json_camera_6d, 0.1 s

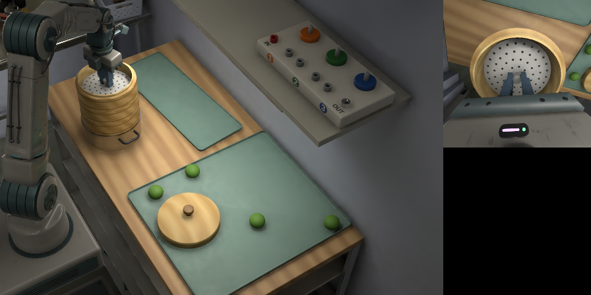R -344 -198 1838, -2 67 74, 82 44 -37, 16. Base. Camera 1442, 2 -68 -74
{"arm": {"position": [-0.344, -0.198, 1.838], "rotation": [0.576, -0.595, 0.561, 0.817, 0.440, -0.372], "gripper": 0.016}, "base": [0.000, 0.000, 0.000]}

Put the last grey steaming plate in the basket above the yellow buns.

{"arm": {"position": [-0.344, -0.194, 1.841], "rotation": [0.576, -0.596, 0.560, 0.817, 0.440, -0.372], "gripper": 0.000}, "base": [0.000, 0.000, 0.000]}
